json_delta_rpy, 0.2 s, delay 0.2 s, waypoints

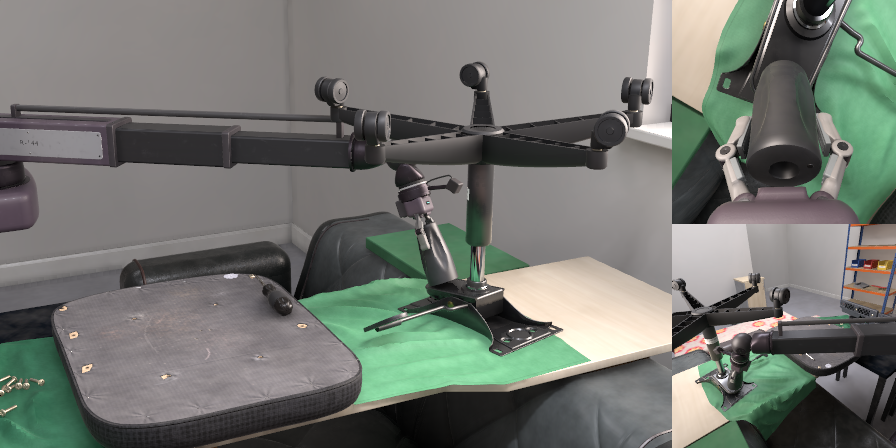R 839 -664 127, 15 -40 -91, -78 -61 14, 53. Camera -55 -2171 729, 39 87 -30, 91 -41 -1

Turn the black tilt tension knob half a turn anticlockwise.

{"arm": {"position": {"x": 1.2, "y": 0.6, "z": -0.1}, "rotation": {"roll": -0.3, "pitch": 0.2, "yaw": -0.1}, "grip": 1.00}}
